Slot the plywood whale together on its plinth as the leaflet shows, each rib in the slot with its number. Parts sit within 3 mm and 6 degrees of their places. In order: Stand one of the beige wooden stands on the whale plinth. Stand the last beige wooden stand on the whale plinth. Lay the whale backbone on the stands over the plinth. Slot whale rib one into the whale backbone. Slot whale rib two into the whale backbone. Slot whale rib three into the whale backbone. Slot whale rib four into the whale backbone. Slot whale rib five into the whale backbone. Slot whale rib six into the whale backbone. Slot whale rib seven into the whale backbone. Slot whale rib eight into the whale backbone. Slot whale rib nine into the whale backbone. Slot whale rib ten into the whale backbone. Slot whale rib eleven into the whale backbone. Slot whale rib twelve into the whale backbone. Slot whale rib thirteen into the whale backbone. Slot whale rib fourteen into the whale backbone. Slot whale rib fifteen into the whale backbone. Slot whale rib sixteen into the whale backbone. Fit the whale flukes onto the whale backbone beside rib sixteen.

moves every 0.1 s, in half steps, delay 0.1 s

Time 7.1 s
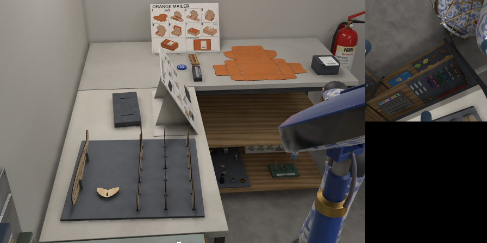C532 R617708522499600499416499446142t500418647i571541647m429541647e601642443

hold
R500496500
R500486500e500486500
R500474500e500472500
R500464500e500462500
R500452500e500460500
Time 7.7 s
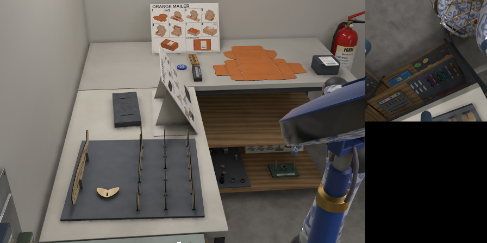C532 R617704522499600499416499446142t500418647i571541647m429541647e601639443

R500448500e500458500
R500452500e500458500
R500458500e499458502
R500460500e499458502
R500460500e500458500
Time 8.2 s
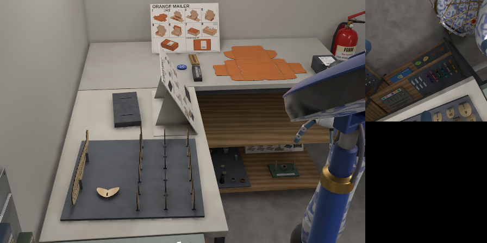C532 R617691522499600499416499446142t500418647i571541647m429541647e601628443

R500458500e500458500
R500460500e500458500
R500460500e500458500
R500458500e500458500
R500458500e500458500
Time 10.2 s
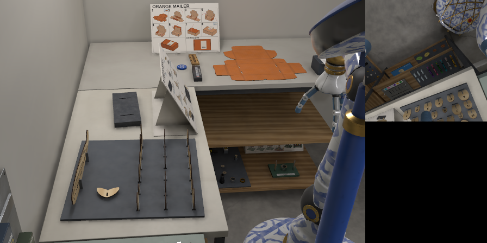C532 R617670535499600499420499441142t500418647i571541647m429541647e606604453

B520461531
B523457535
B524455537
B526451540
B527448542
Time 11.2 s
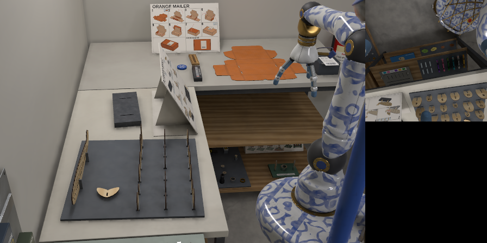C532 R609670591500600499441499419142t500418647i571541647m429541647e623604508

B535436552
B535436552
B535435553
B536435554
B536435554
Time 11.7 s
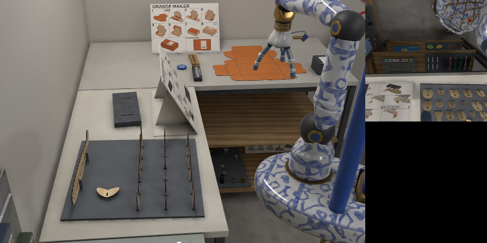C532 R594670626500600499459499409142t500418647i571541647m429541647e624604547

B535436552
B534437551
B534438551
B533440549
B531442547
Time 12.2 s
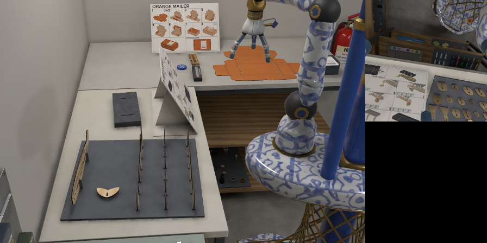C532 R573670656500600499477499403142t500418647i571541647m429541647e618604585

B529445545
B529446544
B527449541
B525453538
B523456536
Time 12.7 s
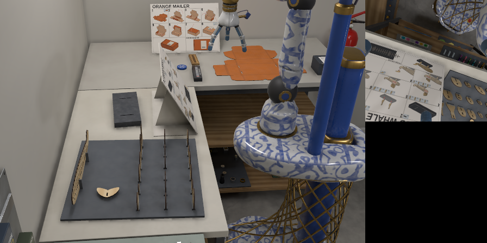C532 R551670679500600499494499400142t500418647i571541647m429541647e607604616

B521460533
B519463530
B517467526
B514472522
B512476519
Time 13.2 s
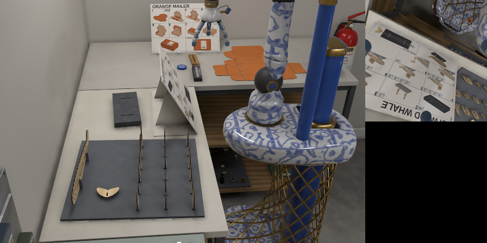C532 R534670691500600499505499400142t500418647i571541647m429541647e596604637

B510481516
B507487511
B505491507
B502495504
hold
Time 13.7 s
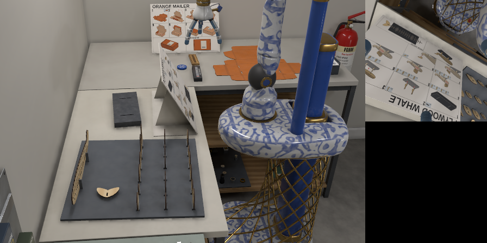C532 R527670696500600499510499400142t500418647i571541647m429541647e590604646

hold
hold
hold
hold
hold
R475486481500502500500t500504500i497498500m503498500
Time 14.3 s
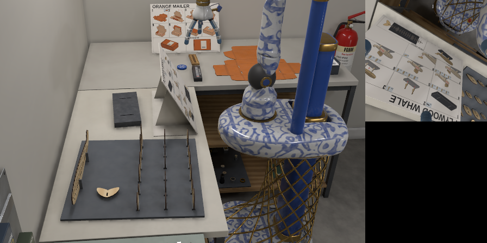C532 R527670696500600499510499400142t500418647i571541647m429541647e590604646

R445476462500506500500t500509500i492495500m508495500
R426486445498516498500t500512500i490494500m510494500
R420500439498526498500t500510500i491495500m509495500
R418508435498532498500t500507500i491495500m509495500
R422512435496536500500t500505500i491495500m509495500
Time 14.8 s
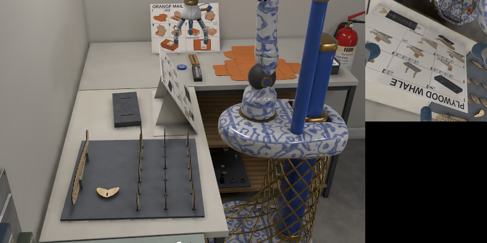C532 R512667686502600499498499400123t500431647i560535647m440535647e580604644

R424516435496538500500t500505500i491495500m509495500
R426518433496538498500t500506500i491495500m509495500
R428518431498538498500t500507500i491495500m509495500
R430520429498538500500t500508500i491495500m509495500
R435522428496536500500t500508500i490494500m510494500
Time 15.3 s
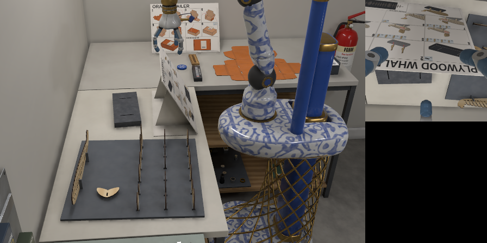C532 R491671668504600496464498407096t500440647i547527647m453527647e564607638

R437526426496536500500t500508500i490494500m510494500
R441530424496538500500t500508500i490494500m510494500
R445532422496538500500t500508500i489494500m511494500
R451534422498536498500t500511500i489494500m511494500e461522463
R455538418498536498500t500512499i489494499m512493499e463524459
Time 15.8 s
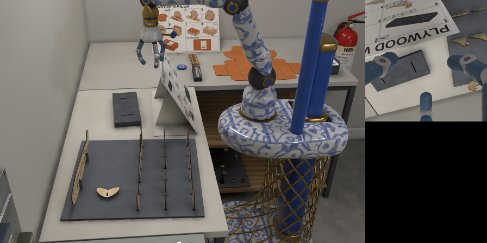C532 R474679647504600493434497425065t500453647i532519647m468519647e550612630

R463542417496538500500t500513499i489493499m512493499e471522463
R469544419496538500500t500513500i495497500m505497500
R475550419496536500500t500512500i496497500m504497500
R481554419496536500500t500512500i497498500
R489558422496538498500t500507497i488493495m512493495
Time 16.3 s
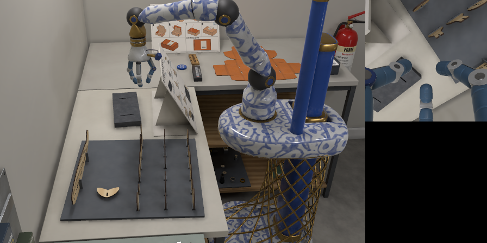C532 R464691625503599490412498453033t500472647i520511647m481511647e542618620

R497562424496538498500t500501500i498499500m501500500
R501566426498536500500t500503499i496498498m504498498
R504570430498534500500t500512496i488493493m512493493
R508572436498526500500t500501501i503502501m497502501e497518460
R510568446498518500500t500502499i497498499m503498499e497518462
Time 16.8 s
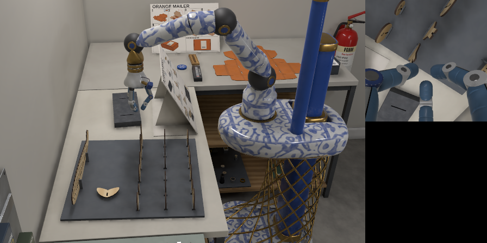C532 R463708604502599487401500486012t500483644i511506643m489506643e540623610

R511558460498510500500t500494503i509506505m491506505e497516474
R509548474i506504503
R504526488
Rm497501501
R502500500
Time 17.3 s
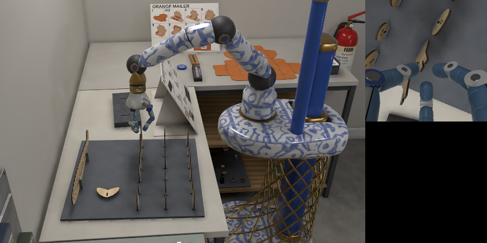C532 R464723594501599486400500495022t500480646i516509646m484510646e539627603

hold
R500504500
R496520500
R494536500498500498500
R496544500
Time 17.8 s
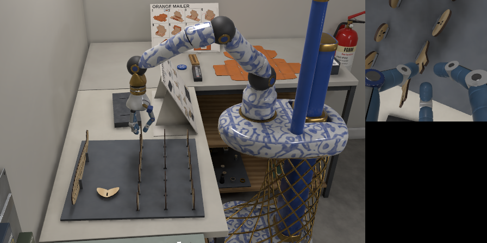C532 R464725594501599486400500495024t500480647i517510647m483510647e538628603

R498546500
R500546500
R500546502t500503500i498499500m503499500
R500544500t500505500i496497500m505498500
R504542500t500505500m505497500
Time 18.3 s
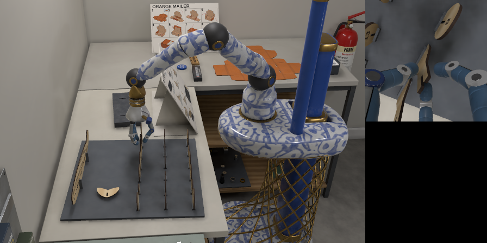C532 R464737594502599485400501495023t500481647i517510647m483509647e533633601

R504532502t500505500i496497500m505497500
R502520502t500505500i495498500m505497500
R502508500t500505500i495498500m505497500
Rt500505500i495497500m505497500
R500500500t500499500i495497500m505496500
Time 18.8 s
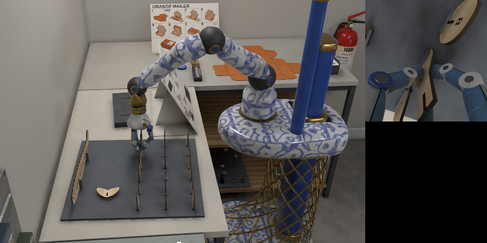C532 R464745594502599485400501495009t500488647i511507647m490506647e530636601

Rt500507496i492495495m508494494
Rt500520488i478487483m523486482
Rt500531478i468481468m533480466
R500496500t500533476i466479463m535479462
R500488500e506498492
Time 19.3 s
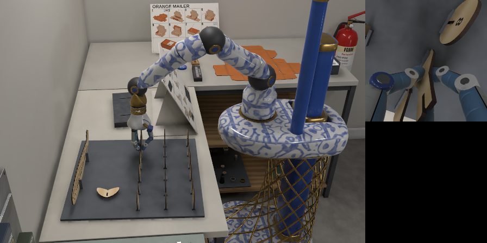C532 R464745594502599485400501495000t500490646i505504645m495504646e530636601

R500476500t500531477e510494494
R500466500
R500460500
R500456500
R500460500
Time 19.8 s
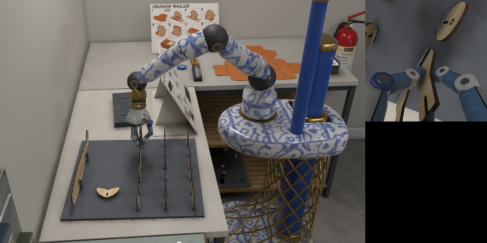C532 R464739594501599485400501495000t500491646i505505645m495505645e533633601

R500474500
hold
hold
hold
R489484520502502500500
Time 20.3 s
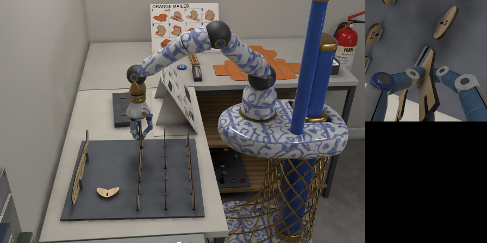C532 R464732594502599485400501495000t500491646i505505645m495505645e535631602

R477470541502506502500
R468476563502516504500
R465490577502526508500
R467498581504530510500
R471502581506534512500
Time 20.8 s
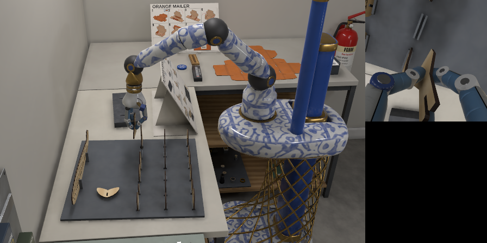C532 R458728606497599487400498506000t500491646i505505645m495505645e533630606

R475504579506536512500e494500506
R475506581506536512500e494502506
R477508581506534512500e492504508
R481508579506534512500
R483506581506536514500
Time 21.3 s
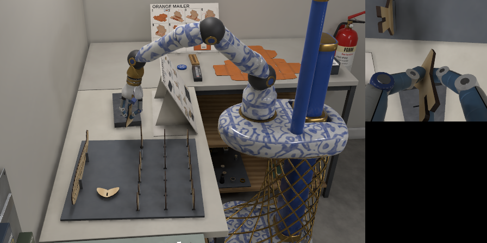C532 R450730631482598496410485540000t500491646i505505645m495505645e530631609

R483506581506534514500
R485506580506534512500
R485506580506536512500
R485506582506536512500
R487504582506534512500e480520505
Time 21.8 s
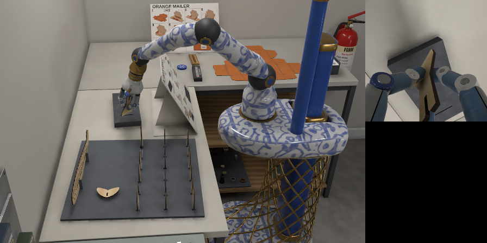C532 R446732651473596507428475564000t500491646i505505645m495505645e527633613

R487504580506534512500
R487504580506534512500
R485502584506536512500
R485502582506536512500
R485504580506534512500
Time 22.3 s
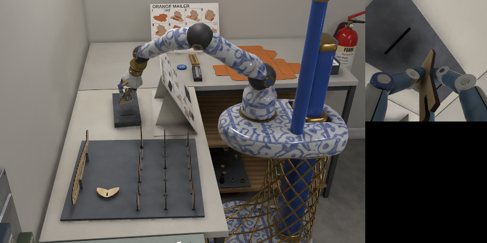C532 R442733674467592521456465583000t500491646i505505645m495505645e521639616

R485504584506532512500
R483504583506526510500
R481508581504518508500
R484518563502508504500e475532535
R491524542
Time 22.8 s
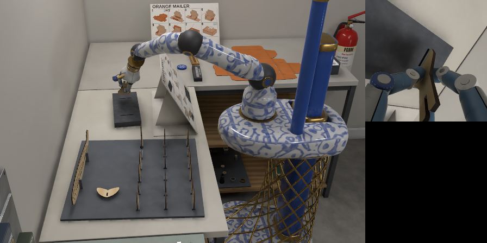C532 R437735699467588534483459590000t500491646i505505645m495505645e513647623

R495516520
hold
R500500500
hold
R500502500
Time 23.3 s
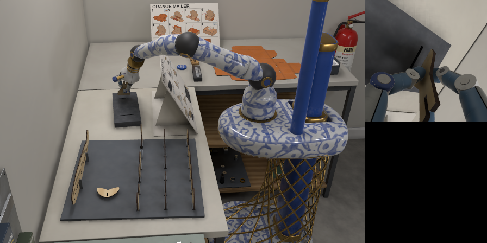C532 R436738703466588534483458589000t500491646i505505645m495505645e510651627

R504508498500502502500
R506514496498502502500
R504514496
R502512500
hold
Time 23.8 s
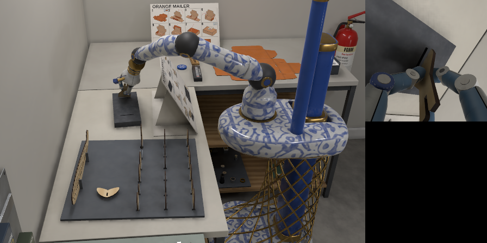C532 R437741702466588534484459590000t500491646i505505645m495505645e510651627

R500502500
hold
hold
R502498500
R502496498
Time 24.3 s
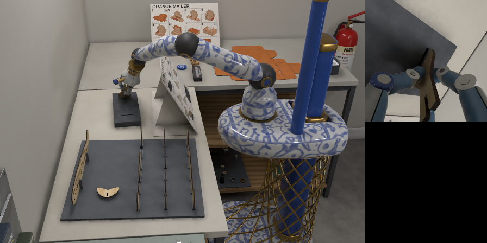C532 R437741702466588534484459590000t500491646i505505645m496505645e510651627

R502496496
R502498492
R502502494
R500504496
R500502496
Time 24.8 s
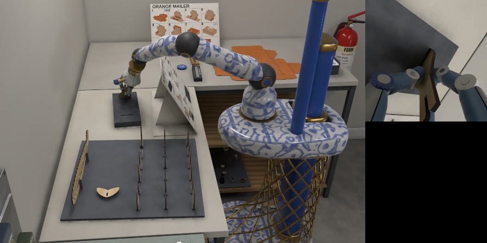C532 R438741701466588534484459590000t500491646i505505645m495505645e510651627

R500500496496500500500
R500500504484500497500
R498498512470500495500
R497498518464500493500
R497500520464500493500
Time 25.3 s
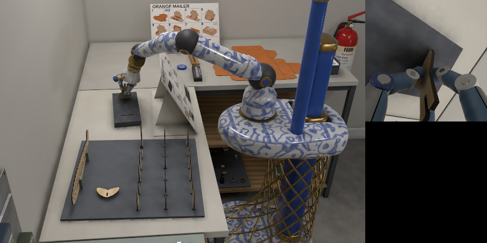C532 R437741702468592521484473595000t500491645i505504645m496505645e510650633

R499502520464500493500
R501506520468500493500
R504508514478500493500m534478463
R502506506490500492500
R498506502498500488500
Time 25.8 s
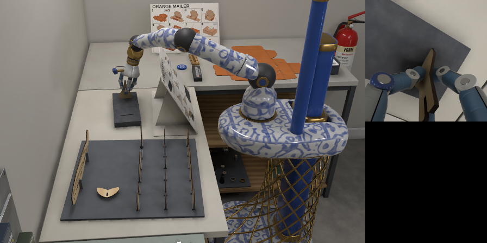C532 R437741705475597497483499599000t500491646i505505645m496505645e508655651

R494506502501500486500
R492508500502500486500
R492506500502500488500
R496504500
hold
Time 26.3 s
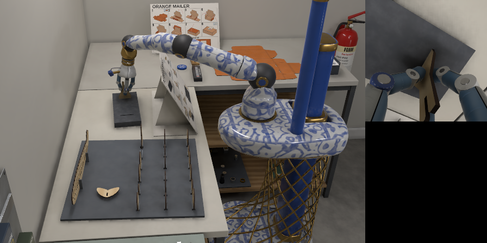C532 R436743705486599498483500599000t500491646i505505645m495505645e506664655

hold
R500504500502500500500
R500510500504500500500
R500510500
R500508500t500524484i473483475m528482474
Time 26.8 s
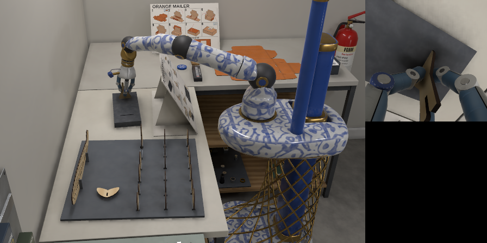C532 R436744705486599499483499599000t500491646i505505645m495505645e506664654

Rt500509495i490493493m511493493
Rt500499500i501500500m499500500
R500504502t500499500i501500500m499500500
Rt500499500i501500500m499500500
Rt500499499i501500499m499500499
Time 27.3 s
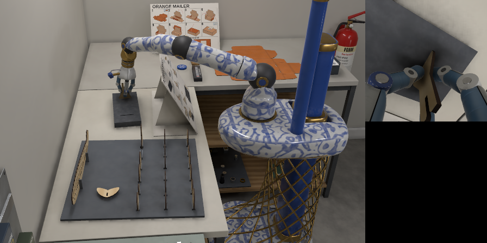C532 R436745706486599499483498599004t500489646i507506646m493506646e505665654

Rt500495500i505502500m494503500
Rt500490500i509504500m491504500
Ri509504501m491504500
Rt500496500m494502500
hold
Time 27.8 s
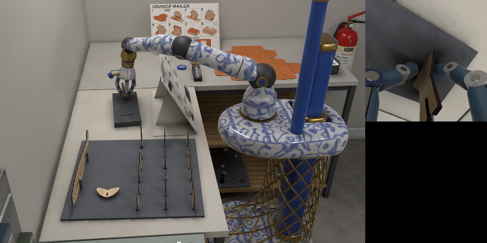C532 R436745706486599499483498599020t500480646i514509646m486509646e505665654

Rm498500501
R500498502
hold
hold
hold
R500486500t500501500i499499500m503499499
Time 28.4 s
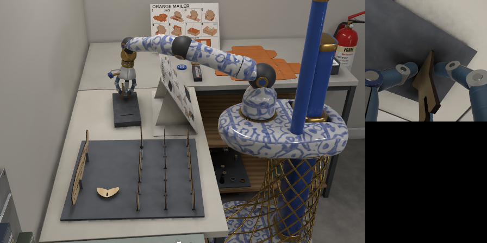C532 R436745706486599499483498599025t500479646i517510646m482510647e505665654

R500472500t500504499i494496498m507496497
R500458500t500501500i499499500m502499499
R500448500i501501501m498501501
R500444500i503502501
R502444496t500499501e502484496
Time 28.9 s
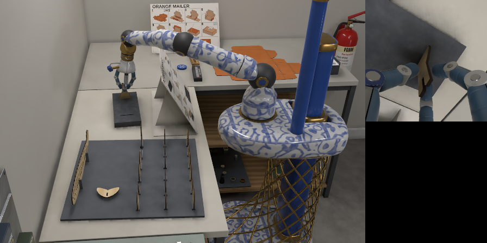C532 R436735706486599499483498599021t500481646i516509646m484509646e507661654

R507440478500496498500
R514442454500490498500
R520452437500478500500
R523468429500466500500
R523480425500462498500
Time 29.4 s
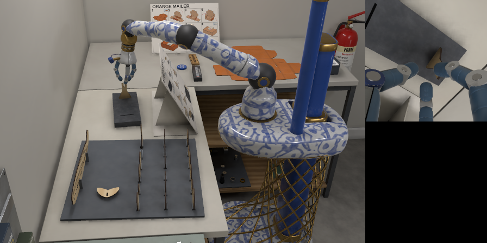C532 R439722697486599498475498597024t500480647i517510646m483510647e510650646

R523486425500462496500
R523490425498462496500
R521494427498462498500
R521494427500462498500
R523494425500462498500e523474461
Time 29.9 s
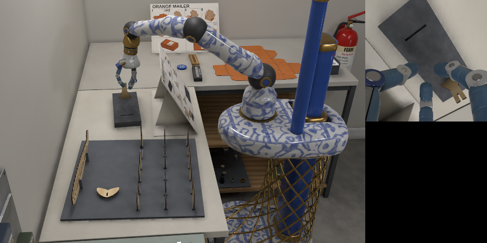C532 R445718675488599493439498579024t500480647i517510646m483510647e517639634

R523496427498462498500e523478465
R523498427498462498500
R521498425500462498500
R521498425500462498500
R523498427498462498500
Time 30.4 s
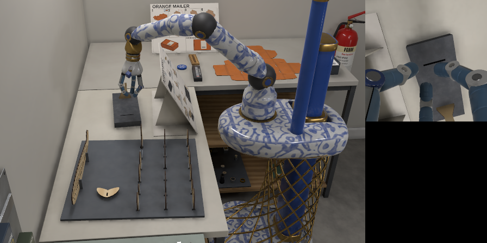C532 R450717656491599490417499556024t500480647i517510646m483510647e524632625

R523500427498462498500
R521502425500462498500
R521502425500462498500
R521502427498464500500e519490475
R523506427498464500500
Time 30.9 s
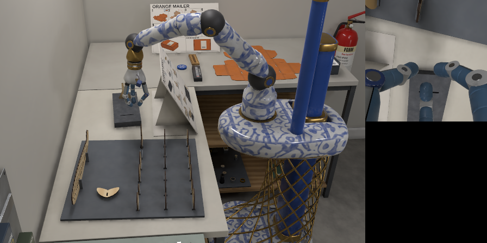C532 R456718636497599487403499522024t500480647i517510646m483510647e531627619

R523510423500466498500
R523514425500472498500
R518522437498482500500
R514528456
R507520478
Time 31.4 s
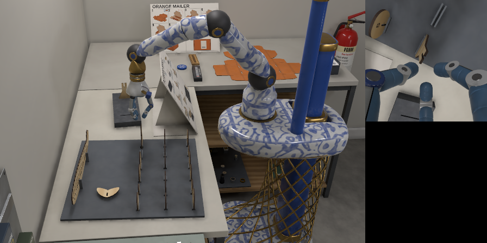C532 R462722615500599486400499495024t500480647i517510646m483510647e535625612

R502506492500500498500
hold
hold
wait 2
R500524502
R500550502
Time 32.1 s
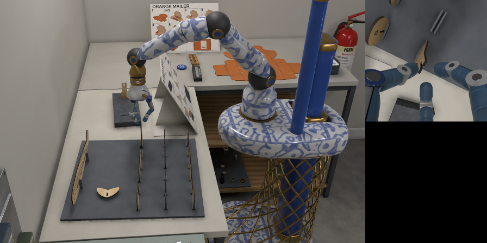C532 R463724613501599486400500495024t500480647i517510646m483510647e535626611

R498560500
R500560500t500503500i498499500m503498500
R502558500t500506500i496497500m504497500e478526489
R502554500m505497500e480526491
R502540500t500506500i496497500m505497500e486518496
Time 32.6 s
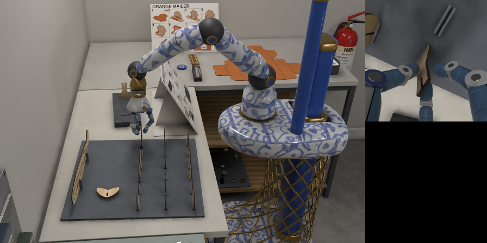C532 R463739613501599486400501495019t500483647i516509647m485509647e529632609

R504524502t500506500i496498500m505497500
Rt500506500i496498500m505497500
Rt500501500i495498500m501500500
Rt500500499i495497500
Ri495496500
